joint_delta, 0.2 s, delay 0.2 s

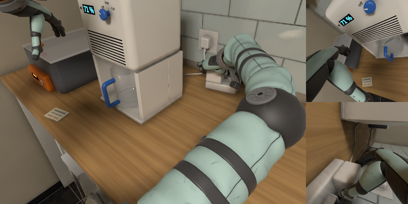R joints -66 130 72 57 159 -42 -89, 682 -518 67, 60 -37 -71, 52 85 0, 65, tips 13 1 105, 18 78 106, 3 81 105. L joints 153 32 -78 78 138 -117 119, 470 -90 267, 0 0 -100, -100 0 0, 81, tips 13 31 89, 18 -110 90, 3 -111 91. Torso joints 123. Camera 16 -324 425, 82 4 -57, -1 -100 -7

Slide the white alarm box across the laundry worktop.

R490514491480531505471488t500506500i500495500m500492500 Lt500500500i500500500m500500500
